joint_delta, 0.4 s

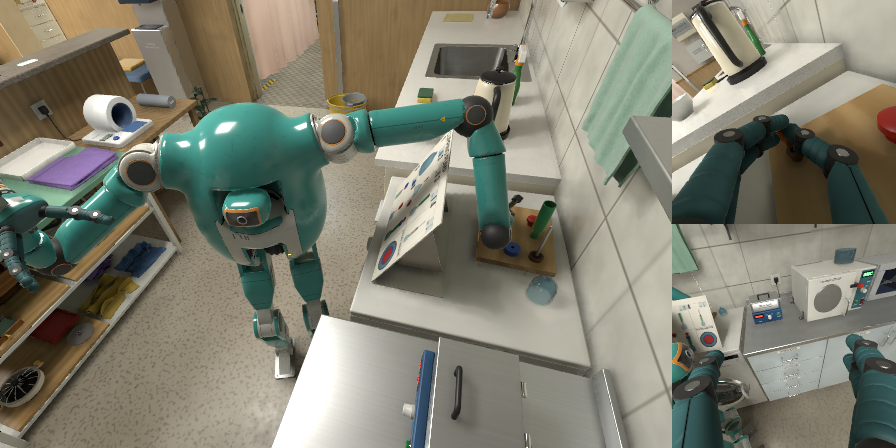R joints 29 55 48 131 -69 93 -87, 330 -278 372, 54 76 -37, 80 -60 -6, 126, tips 0 -75 146, 12 74 147, -12 74 147. L joints 63 100 -109 94 -110 101 40, 78 719 67, -79 54 -28, 61 64 -48, 0, tips 0 8 146, 12 -3 145, -12 -11 147. Torso joints 478. Base. Camera 791 148 777, -71 6 -70, 15 99 -7

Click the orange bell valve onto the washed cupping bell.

R498498498500498500498500 L516444446463506527522500t500493497i500501500m500511495 T501 B500500500
